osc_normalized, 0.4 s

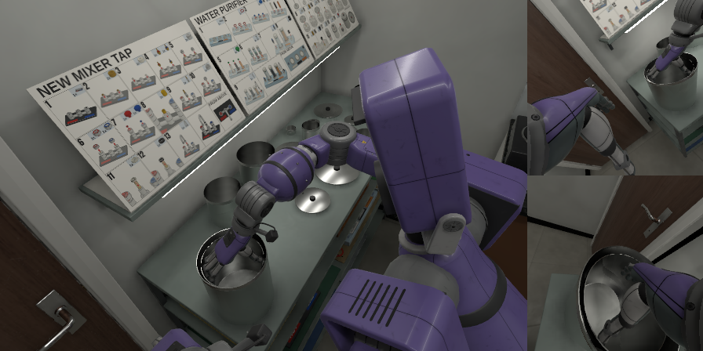R 460 165 137, -6 -15 -99, 50 85 -16, 96, tips 15 -5 124, 21 128 109, 4 127 111, -12 129 107. L 304 408 301, 0 0 -100, -100 0 0, 96, tips 15 12 123, 21 -106 124, 4 -106 125, -13 -107 122. Base. Camera 65 436 847, 53 -54 -65, -78 -62 -11

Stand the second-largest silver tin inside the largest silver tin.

[0.015, 0.030, -0.003, 0.076, -0.026, -0.001, -1.00, -0.029, 0.240, 0.113, -0.007, -0.124, 0.066, -0.003, -0.148, 0.083, 0.025, -0.105, 0.083, 0.000, 0.000, 0.000, 0.000, 0.000, 0.000, -1.00, 0.000, 0.000, 0.000, 0.000, 0.000, 0.000, 0.000, 0.000, 0.000, 0.000, 0.000, 0.000, 0.000, 0.000, 0.000]
